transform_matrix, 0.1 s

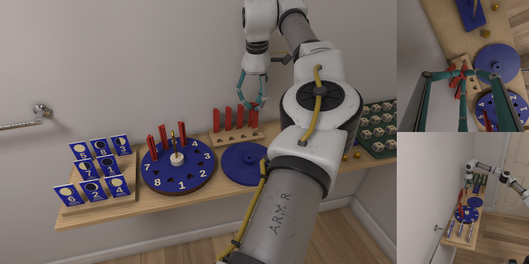R 695 -593 145, 9 -10 -99, -54 83 -14, 9, tips 0 -12 198, 8 5 199, -9 6 199. Base. Camera 101 -262 592, 75 -17 -64, -27 -96 -7
matrix: -0.840 -0.535 0.093 0.695 -0.543 0.833 -0.104 -0.593 -0.021 -0.138 -0.990 0.145; gripper: 0.009; thumb: 0.000 -0.012 0.198; index: 0.008 0.005 0.199; middle: -0.009 0.006 0.199
base: 0.000 0.000 0.000

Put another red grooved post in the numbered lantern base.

matrix: -0.576 -0.814 0.080 0.690 -0.818 0.572 -0.062 -0.548 0.004 -0.101 -0.995 0.144; gripper: 0.011; thumb: 0.000 0.004 0.192; index: -0.013 -0.006 0.189; middle: 0.014 -0.010 0.187
